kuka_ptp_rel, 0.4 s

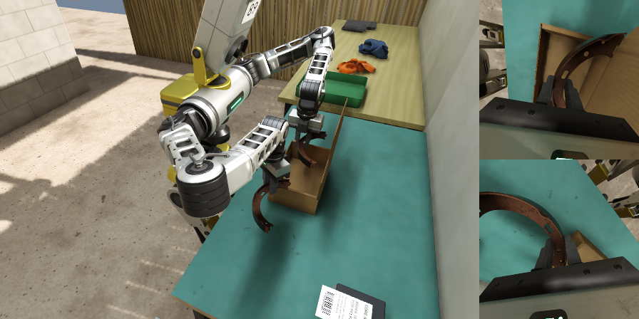R joints 112 46 -104 136 -78 81 -148, 289 -139 141, 1 0 -100, -82 57 0, 23. L joints 114 36 -107 127 104 -78 -3, 319 105 145, 0 1 -100, 100 1 0, 23. Torso joints 421. Base. Camera 463 -699 745, -33 68 -65, 90 43 -1

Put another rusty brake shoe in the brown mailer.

R: PTP_REL {A1 -0.07, A2 -0.05, A3 -0.06, A4 0.05, A5 -0.13, A6 -0.06, A7 0.10}
R: GRIP(0.0)
L: PTP_REL {A1 -3.83, A2 -8.12, A3 -0.79, A4 -6.63, A5 -2.15, A6 2.98, A7 1.58}
L: GRIP(0.5)
